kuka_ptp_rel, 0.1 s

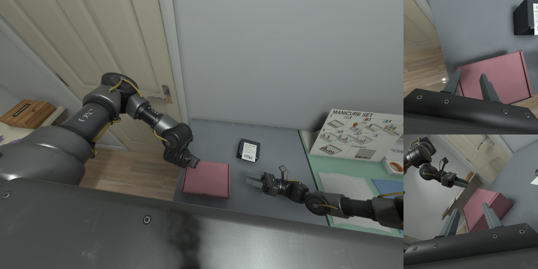R joints 39 55 -113 97 27 38 -101, 338 -181 154, 19 98 -9, 76 -21 -62, 53. L joints 78 14 -120 124 -63 -50 -10, 390 95 160, 35 -17 -92, -43 -90 0, 44. Torso joints 917. Base. Head 8 56. Camera 120 10 801, 55 8 -83, 14 -99 0

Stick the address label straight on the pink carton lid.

R: PTP_REL {A1 -0.98, A2 1.09, A3 2.37, A4 -0.84, A5 0.06, A6 -0.15, A7 7.78}
R: GRIP(29.7)
L: PTP_REL {A1 0.00, A2 -0.07, A3 -0.04, A4 0.04, A5 -0.06, A6 -0.06, A7 0.14}
